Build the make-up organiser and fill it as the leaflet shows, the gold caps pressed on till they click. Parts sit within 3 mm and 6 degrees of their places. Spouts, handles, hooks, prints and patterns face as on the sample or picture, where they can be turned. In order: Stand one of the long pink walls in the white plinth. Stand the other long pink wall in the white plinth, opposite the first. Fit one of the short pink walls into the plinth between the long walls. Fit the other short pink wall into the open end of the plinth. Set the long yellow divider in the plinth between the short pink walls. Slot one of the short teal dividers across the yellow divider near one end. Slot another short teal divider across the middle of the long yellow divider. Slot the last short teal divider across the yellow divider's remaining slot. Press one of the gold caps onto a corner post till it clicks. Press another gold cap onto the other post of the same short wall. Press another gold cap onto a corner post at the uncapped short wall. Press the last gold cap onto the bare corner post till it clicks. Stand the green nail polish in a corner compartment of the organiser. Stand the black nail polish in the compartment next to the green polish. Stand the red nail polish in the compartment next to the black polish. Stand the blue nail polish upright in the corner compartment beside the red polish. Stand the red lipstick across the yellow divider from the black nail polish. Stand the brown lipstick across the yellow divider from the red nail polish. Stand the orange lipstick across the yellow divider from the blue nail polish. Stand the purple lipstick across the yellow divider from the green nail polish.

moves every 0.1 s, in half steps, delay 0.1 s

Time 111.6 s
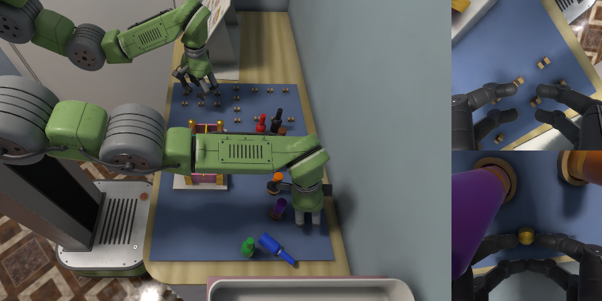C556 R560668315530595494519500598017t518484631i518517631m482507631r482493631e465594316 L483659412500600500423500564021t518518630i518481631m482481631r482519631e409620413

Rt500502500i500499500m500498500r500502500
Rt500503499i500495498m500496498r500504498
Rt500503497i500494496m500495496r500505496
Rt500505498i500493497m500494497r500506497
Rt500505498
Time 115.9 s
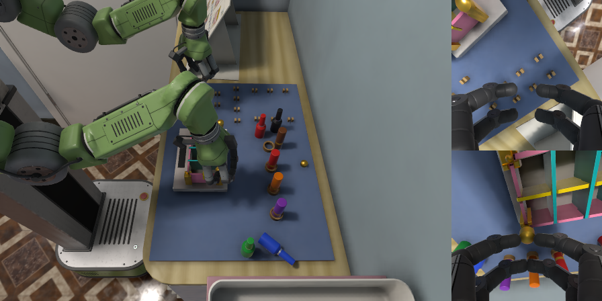C556 R506649333530595495517500599014t518486631i518516631m482506631r482494631e415612320 L483643412500600500423500564021t518518630i518481631m482481631r482519631e409605413

R500508500
R498508500
R498508500
R498508500
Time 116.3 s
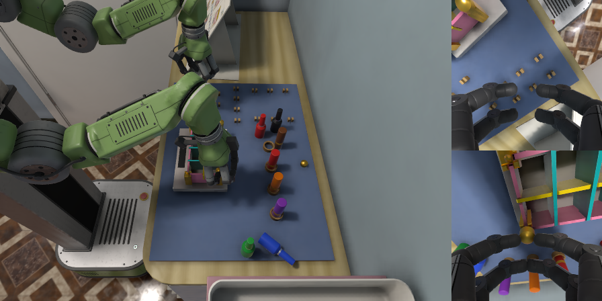C556 R506651333527596494517501599014t518486631i518516631m482506631r482494631e416611320 L483644412500600500423500564021t518518630i518481631m482481631r482519631e409605413

hold
hold
R498500500
hold
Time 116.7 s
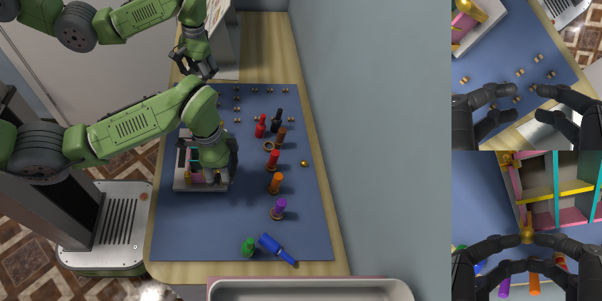C556 R506652333527596494517501599014t518486631i518516631m482506631r482494631e416612320 L483644412500600500423500564021t518518630i518481631m482481631r482519631e409605413

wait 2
R498504500t500509495i500486493m500488493r500512493
R498508500t500515490i500478486m500480485r500520485
R496514501t500519486i500472480m500474479r500526479
R496522501
R496528501
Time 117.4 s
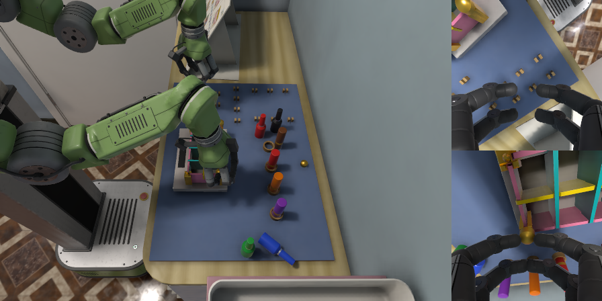C556 R506652333528596494517501599014t518486631i518516630m482506631r482494631e416612320 L483643412500600500423500564021t518518630i518481631m482481631r482519631e410605413

R496534499m500474478r500526478
R496538499
hold
R496528499
